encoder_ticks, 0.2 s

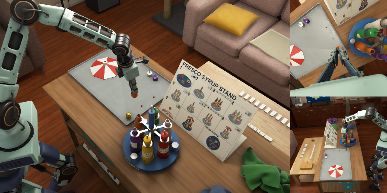R joints -57 44 -58 102 49 52 -33, 546 150 210, 15 4 -99, 22 -98 0, 7. Torso joints 364. Base. Camera 376 -715 1184, 16 63 -76, 97 -26 -1
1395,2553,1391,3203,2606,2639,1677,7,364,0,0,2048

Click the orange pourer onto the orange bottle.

1420,2524,1355,3228,2588,2658,1666,0,364,0,0,2048
